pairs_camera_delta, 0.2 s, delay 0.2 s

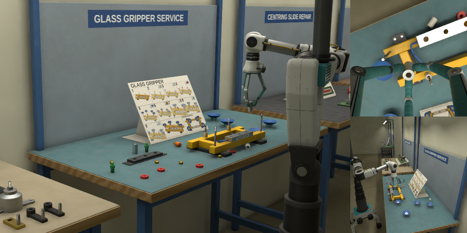R 346 -57 2380, -2 98 21, -100 -3 3, 17, tips 0 -15 199, 13 7 199, -13 8 199. Base. Camera 618, 2 -98 -21

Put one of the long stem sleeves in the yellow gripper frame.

position x=+58 y=-2 z=+19 rotation rx=+0.0 ry=+0.1 rz=-0.3 grip=-15 thumb thumb_x=+0 thumb_y=+5 thumb_z=-1 index index_x=-7 index_y=-4 index_z=-3 middle middle_x=+9 middle_y=-5 middle_z=-3 | base forward=+0 left=+0 turn_left=+0.0
